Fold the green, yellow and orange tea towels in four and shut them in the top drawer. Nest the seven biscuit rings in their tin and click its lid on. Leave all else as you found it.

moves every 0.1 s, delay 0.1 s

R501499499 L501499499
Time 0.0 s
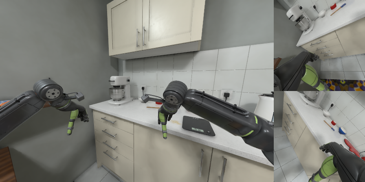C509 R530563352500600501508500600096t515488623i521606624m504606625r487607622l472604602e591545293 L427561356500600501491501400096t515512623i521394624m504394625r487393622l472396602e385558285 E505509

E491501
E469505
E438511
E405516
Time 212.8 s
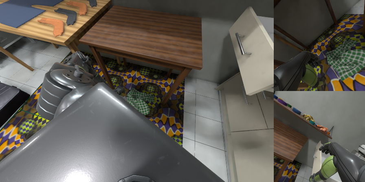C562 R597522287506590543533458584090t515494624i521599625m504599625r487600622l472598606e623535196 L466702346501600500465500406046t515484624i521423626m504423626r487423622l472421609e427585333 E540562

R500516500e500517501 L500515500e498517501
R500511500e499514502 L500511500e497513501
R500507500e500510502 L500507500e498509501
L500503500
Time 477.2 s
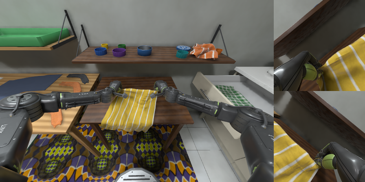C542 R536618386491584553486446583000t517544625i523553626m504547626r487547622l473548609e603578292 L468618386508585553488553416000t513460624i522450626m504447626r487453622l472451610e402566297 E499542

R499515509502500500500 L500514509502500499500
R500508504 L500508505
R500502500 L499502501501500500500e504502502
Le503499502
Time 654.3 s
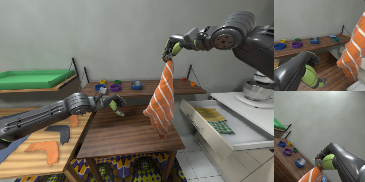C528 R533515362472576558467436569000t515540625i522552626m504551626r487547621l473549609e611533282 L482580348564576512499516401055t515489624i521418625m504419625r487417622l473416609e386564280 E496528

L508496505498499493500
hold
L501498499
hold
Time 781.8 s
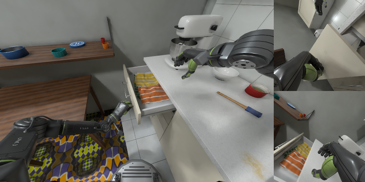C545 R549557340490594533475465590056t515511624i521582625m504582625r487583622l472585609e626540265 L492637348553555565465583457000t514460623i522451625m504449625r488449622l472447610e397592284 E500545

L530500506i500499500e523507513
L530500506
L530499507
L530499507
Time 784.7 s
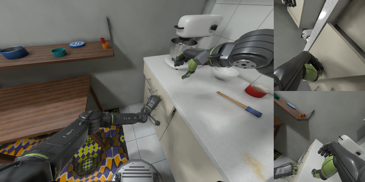C545 R549557340490594533475465590056t515511624i521582625m504582625r487583622l472585609e625539265 L545638362553555564465583457000t514460623i522451624m504449625r488449622l472447610e445601297 E500545

L506499500t501497499
L506499501
L506499501
L506499501
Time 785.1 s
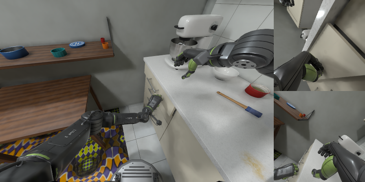C545 R549557340490594533475465590056t515511624i521582625m504582625r487583622l472585609e625539265 L547638363553555565465583457000t513460623i521451624m504449625r488449622l472447610e448601297 E500545

L506499501
L506499501
L506499501
L506499501
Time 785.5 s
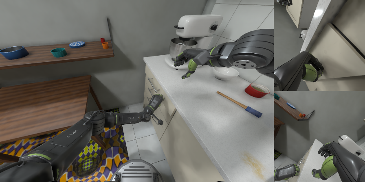C545 R549557340490594533475465590056t515511624i521582625m504582625r487583622l472585609e625539265 L550638364553555564465583457000t513460623i522451624m504449625r488449622l472447610e450601297 E500545

L505499501
L504499500e506504496
L504499500e506506494
L504499500e506505495
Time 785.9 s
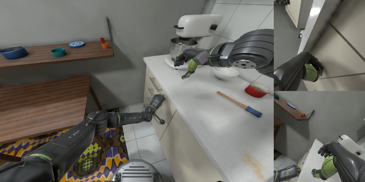C545 R549557340490594533475465590056t515511624i521582625m504582625r487583622l472585609e625539265 L552638364553555564465583457000t514459623i522449625m504449625r488449622l472447610e453602296 E500545

L504498501t501497500e507503496
L505498501i500501500e508503496
L506499501e509502497
L507500500i500498501
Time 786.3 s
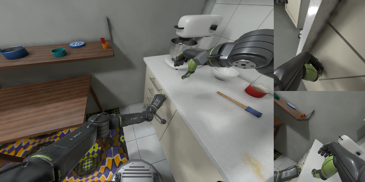C545 R549557340490594534475465590056t515511624i521582625m504582625r487583622l472585609e625539266 L554638365553555565465583457000t513460624i521452624m504449625r488449622l472447610e456604294 E500545

L499499498
hold
L500499499
hold
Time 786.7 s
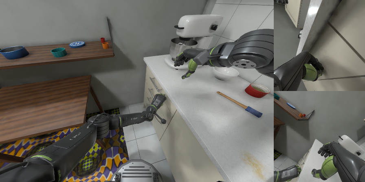C545 R549557340490594533475465590056t515511624i521582625m504582625r487583622l472585609e625539265 L554638365553556564465583457000t513460624i521452624m504449625r488449622l472447610e455604294 E500545

hold
Lt501497499i501498501
L498499497t501500499i501495502m500497501r500497500l500497500
L491498494500500501500t501514501i502481504m500489502r499487502l497487503
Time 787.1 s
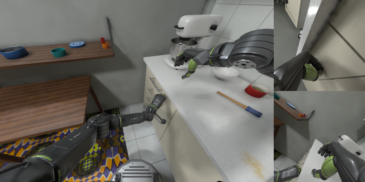C545 R549557340490594533475465590056t515511624i521582625m504582625r487583622l472585609e625539265 L554638365553555565465583457000t513460624i521452624m504449625r488449622l472447610e455604294 E500545

L481495490499499501500t501531502i501465503m500472502r499470501l498471502
L471494487t501535500i501467500m500470500r500469500l500469499
L465492484499498501500t501524499i499476498l503478496e460500499
L462490483498498502500t500510499i499489498m500486499r501489498l502489497e457496499
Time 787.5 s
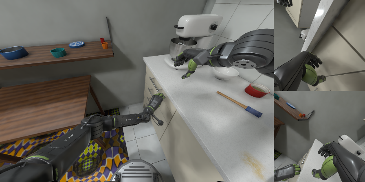C545 R549557340490594533475465590056t515511624i521582625m504582625r487583622l472585609e625539265 L548637362551557564465582456038t514481626i523426629m504430627r486428624l469425613e445606293 E500545

R499499499 L462485484496497503500r500494499l501495498e458492500
L464479487494496503500i499500499e461487502
L467472490493495504500e466480506
L469468492492494505500t501499500l500497499e471475509
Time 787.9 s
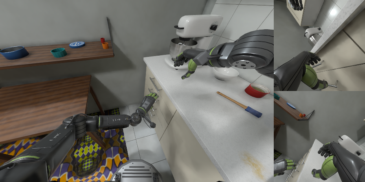C545 R549557340490594533475465590056t515511624i521582625m504582625r487583622l472585609e625539265 L531631355546562563464578449072t514497625i522410626m504411626r487410622l472412609e427603293 E500545

L471467492491493505500e475471510
L471466492491493506500
L471466492491493506500
L471466493490493505500
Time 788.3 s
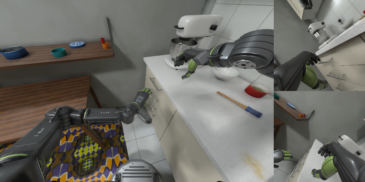C545 R549557340490594533475465590056t515511624i521582625m504582625r487583622l472585609e625540265 L517618351534573559464568436071t515496625i521410626m504410626r487410622l473410609e415591297 E500545

L470466494490493505500e482466506
L471466495490494505500e483464505
L471465497490494504500e485465503
L471465497490493504500
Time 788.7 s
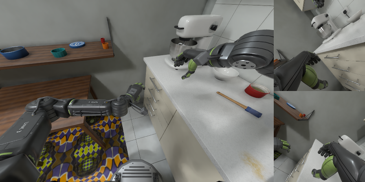C545 R549557340490594533475465590056t515511624i521582625m504582625r487583622l472585609e625540265 L505604348523583550466555424071t515496625i521410626m504410626r487410622l473410609e407577299 E500545

L472465498490493504500
L472464499490494503500
L472464500490494503500
L472464501490494503500e489468495
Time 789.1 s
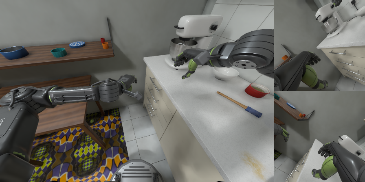C545 R549557340490594533475465590056t515511624i521582625m504582625r487583622l472585609e625539265 L492590347514591539472542414071t515496625i521410626m504410626r487410622l473410609e401564299 E500545

Re500499500 L472465501490494503500e490469494
L472464501490493503500
L473466501491494503500
L475469500492495502500
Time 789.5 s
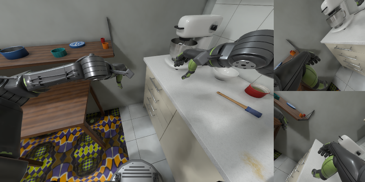C545 R549557340490594533475465590056t515511624i521582625m504582625r487583622l472585609e626539265 L481577347508596528478529407071t515496625i521410626m504410626r487410622l473410609e396551296 E500545

L479473500492495502500
L483479500494496502500
L489486500496497501500
L494493500
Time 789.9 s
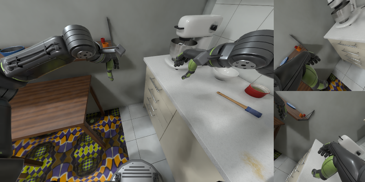C545 R549557340490594533475465590056t515511624i521582625m504582625r487583622l472585609e626539265 L471564347503599515485516402071t515496625i521410626m504410626r487410622l473410609e395544294 E500545

hold
hold
hold
R499497499 L500498498
R499492499e500494501 L500492498e500491499
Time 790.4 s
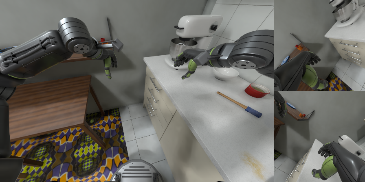C545 R549557340490594533475465590056t515511624i521582625m504582625r487583622l472585609e626539265 L469562347502599514486514402071t515496625i521410626m504410626r487410622l473410609e395543294 E500545

R499484499e500486500 L499484499e500483499
R500476499e499481501 L499477499e501479500
R500476498e500480501 L499477499e501480501
R499477498e500478501 L500476499e501479501
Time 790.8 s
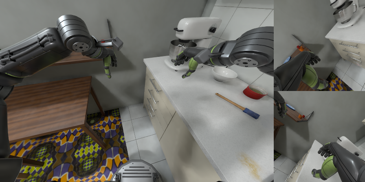C545 R549556340490594534475465590056t515511624i521582625m504582625r487583622l472585609e625538265 L469561347502599514486514402071t515496625i521410626m504410626r487410622l473410609e395541294 E500545

R499477499e500477500 L500477499e500478500
R499479499e500480500 L499480499e500480500
R500481499e500482500 L499481499e500482500
R500481499e500482501 L499481499e500482500
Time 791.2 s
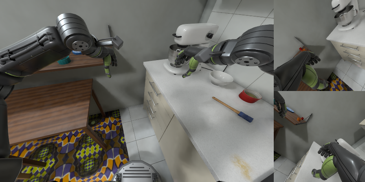C545 R549555340490594533475465590056t515511624i521582625m504582625r487583622l472585609e625539265 L469560347502599514486514402071t515496625i521410626m504410626r487410622l473410609e395542294 E500545

R500482499e500481500 L500482498e500481500
R499486499e501483500 L499487498e499484500
L499494499
hold
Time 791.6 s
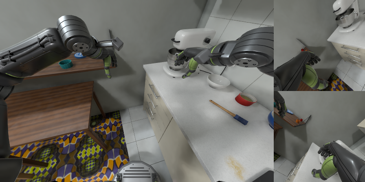C545 R549556340490594533475465590056t515511624i521582625m504582625r487583622l472585609e626538265 L469561347502599514486514402071t515496625i521410626m504410626r487410622l473410609e395541293 E500545

hold
hold
hold
B501500501
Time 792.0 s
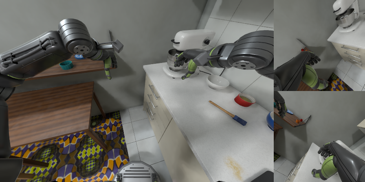C545 R549558340490594533475465590056t515511624i521582625m504582625r487583622l472585609e626540265 L469563347502599514486514402071t515496625i521410626m504410626r487410622l473410609e395543293 E500545

B505501505
B514502511
B524504518
B532506524
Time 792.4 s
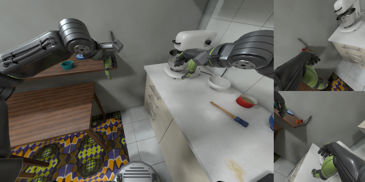C545 R549557340490594534475465590056t515511624i521582625m504582625r487583622l472585609e625540267 L469562348502599514486514402071t515496625i521410626m504410626r487410622l473410609e394543295 E500545

B539507530
B546508535
B550509539
R499499499 B553510541
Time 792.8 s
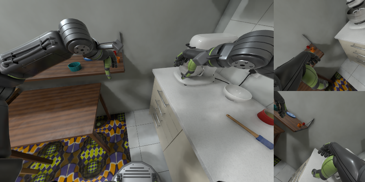C545 R549557340490594534475465590056t515511624i521582625m504582625r487583622l472585609e624540271 L469562348502599514486514402071t515496625i521410626m504410626r487410622l473410609e393543295 E500545

B554510541
B553510541
B551510540
B548509538
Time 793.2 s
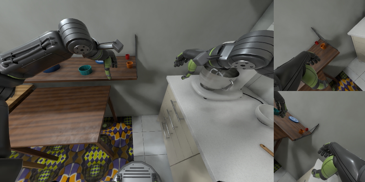C545 R549558340490594533475465590056t515511624i521582625m504582625r487583622l472585609e625540265 L469563347502599514486514402071t515496625i521410626m504410626r487410622l473410609e394543293 E500545

B542508533
B535507527
B528505521
B519503515
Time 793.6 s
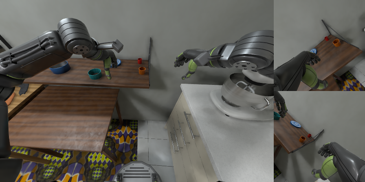C545 R549558339490594533475465590056t515511624i521582625m504582625r487583622l472585609e626540263 L469563346502599514486514402071t515496625i521410626m504410626r487410622l473410609e395543292 E500545

B509501508
hold
hold
hold
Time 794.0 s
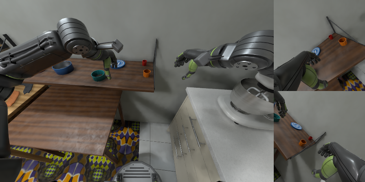C545 R549557339490594533475465590056t515511624i521582625m504582625r487583622l472585609e626540263 L469562346502599514486514402071t515496625i521410626m504410626r487410622l473410609e395543292 E500545

hold
hold
hold
hold
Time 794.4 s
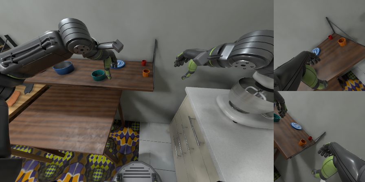C545 R549557340490594533475465590056t515511624i521582625m504582625r487583622l472585609e626540265 L469562347502599514486514402071t515496625i521410626m504410626r487410622l473410609e395543294 E500545

hold
hold
hold
E500492
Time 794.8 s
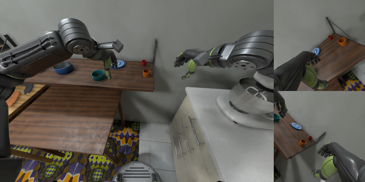C545 R549557340490594533475465590056t515511624i521582625m504582625r487583622l472585609e626540265 L469562347502599514486514402071t515496625i521410626m504410626r487410622l473410609e395543293 E500545

E500475
E500459
E500459
hold
